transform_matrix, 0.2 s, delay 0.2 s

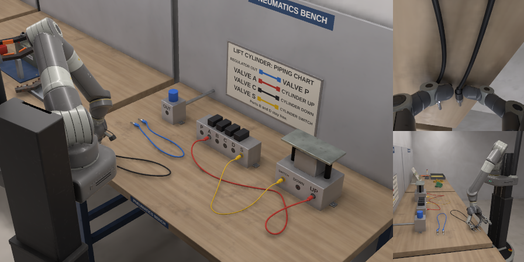R 470 353 8, 0 31 -95, -100 -2 0, 13, tips 0 -20 157, 30 125 157, 0 16 160, -30 125 157. Base. Camera -958 -1121 1401, 70 46 -54, 55 -84 0
matrix: 0.021 -1.000 -0.002 0.470 -0.949 -0.021 0.314 0.353 -0.314 -0.005 -0.949 0.008; gripper: 0.013; thumb: 0.000 -0.020 0.157; index: 0.030 0.125 0.157; middle: 0.000 0.016 0.160; ring: -0.030 0.125 0.157
base: 0.000 0.000 0.000

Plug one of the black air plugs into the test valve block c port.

matrix: 0.021 -1.000 -0.006 0.470 -0.949 -0.022 0.314 0.353 -0.314 0.000 -0.949 0.006; gripper: 0.000; thumb: 0.000 -0.014 0.158; middle: 0.000 0.008 0.160; ring: -0.030 0.125 0.156
